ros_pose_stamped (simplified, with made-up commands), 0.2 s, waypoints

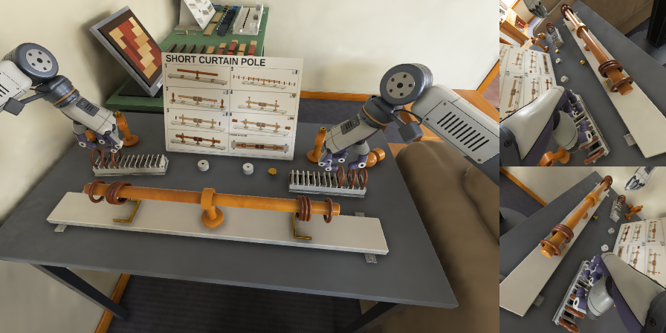R 548 -175 129, -1 -24 -97, 0 97 -24, 9, tips 18 30 106, 18 65 107, 6 43 74, -10 40 66, -21 39 59. L 555 433 130, -3 23 -97, -7 97 23, 9, tips 17 -30 106, 18 -64 107, 7 -44 74, -10 -40 66, -21 -39 60. Base. Camera 130 8 558, 69 7 -72, 10 -100 0
right_pose: {position: {x: 0.5480, y: -0.1751, z: 0.1293}, orientation: {x: -0.002, y: -0.993, z: 0.119, w: 0.002}}
right_gripper: {position: 0.0094}
right_thumb: {thumb_x: 0.0175, thumb_y: 0.0296, thumb_z: 0.1062}
right_index: {index_x: 0.0177, index_y: 0.0646, index_z: 0.1074}
right_middle: {middle_x: 0.0062, middle_y: 0.0432, middle_z: 0.0740}
right_ring: {ring_x: -0.0096, ring_y: 0.0403, ring_z: 0.0658}
right_little: {little_x: -0.0210, little_y: 0.0387, little_z: 0.0592}
left_pose: {position: {x: 0.5553, y: 0.4332, z: 0.1296}, orientation: {x: 0.038, y: -0.993, z: -0.115, w: 0.010}}
left_gripper: {position: 0.0091}
left_thumb: {thumb_x: 0.0173, thumb_y: -0.0300, thumb_z: 0.1062}
left_index: {index_x: 0.0178, index_y: -0.0645, index_z: 0.1074}
left_middle: {middle_x: 0.0066, middle_y: -0.0437, middle_z: 0.0740}
left_ring: {ring_x: -0.0097, ring_y: -0.0400, ring_z: 0.0658}
left_little: {little_x: -0.0211, little_y: -0.0391, little_z: 0.0595}
base: {forward: 0.0000, left: 0.0000, turn_left: 0.000}

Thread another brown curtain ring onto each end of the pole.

right_pose: {position: {x: 0.5922, y: -0.1934, z: 0.1129}, orientation: {x: -0.003, y: -0.989, z: 0.149, w: 0.000}}
right_gripper: {position: 0.0092}
right_thumb: {thumb_x: 0.0175, thumb_y: 0.0297, thumb_z: 0.1065}
right_index: {index_x: 0.0177, index_y: 0.0645, index_z: 0.1073}
right_middle: {middle_x: 0.0063, middle_y: 0.0435, middle_z: 0.0737}
right_ring: {ring_x: -0.0096, ring_y: 0.0405, ring_z: 0.0653}
right_little: {little_x: -0.0208, little_y: 0.0386, little_z: 0.0592}
left_pose: {position: {x: 0.6024, y: 0.4489, z: 0.1138}, orientation: {x: 0.058, y: -0.987, z: -0.149, w: 0.009}}
left_gripper: {position: 0.0096}
left_thumb: {thumb_x: 0.0173, thumb_y: -0.0294, thumb_z: 0.1065}
left_index: {index_x: 0.0177, index_y: -0.0652, index_z: 0.1075}
left_middle: {middle_x: 0.0066, middle_y: -0.0437, middle_z: 0.0741}
left_ring: {ring_x: -0.0097, ring_y: -0.0402, ring_z: 0.0654}
left_little: {little_x: -0.0209, little_y: -0.0390, little_z: 0.0596}
base: {forward: -0.0002, left: 0.0000, turn_left: 0.000}
